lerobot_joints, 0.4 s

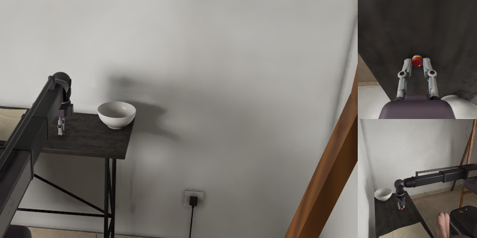R joints -91 193 224 0 -90 91, 36 897 18, 0 0 -100, 0 100 0, 21. Torso joints 434. Camera 495 -982 1049, -1 89 -45, 100 5 7
{"j1.pos": -90.9, "j2.pos": 192.7, "j3.pos": 224.4, "j4.pos": 0.0, "j5.pos": -90.1, "j6.pos": 90.9, "grip.pos": 30, "t1.pos": 433.8}

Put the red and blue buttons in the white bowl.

{"j1.pos": -90.9, "j2.pos": 192.8, "j3.pos": 224.5, "j4.pos": 0.0, "j5.pos": -90.1, "j6.pos": 90.9, "grip.pos": 22, "t1.pos": 465.5}
